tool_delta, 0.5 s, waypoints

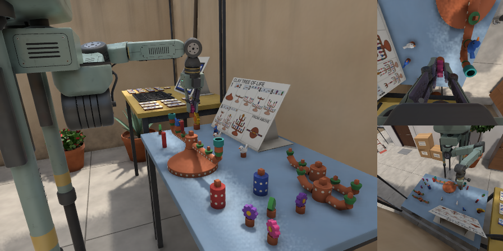R 1 223 998, -6 99 14, -91 0 -41, 14. Base. Camera 408, -1 29 96, 100 5 0

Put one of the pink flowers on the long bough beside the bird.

R578564462500501498493 B500500500
